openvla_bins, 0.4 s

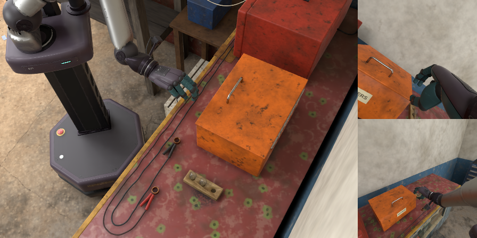R 33 -73 1113, 56 68 47, 63 2 -78, 30, tips 15 24 124, 23 69 125, 6 69 125, -10 40 66, -22 39 60. Camera 1137, -5 -52 -85

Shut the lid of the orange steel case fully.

125 121 120 128 128 128 80 128 128 128 128 128 128 128 128 128 128 128 128 128 128 128
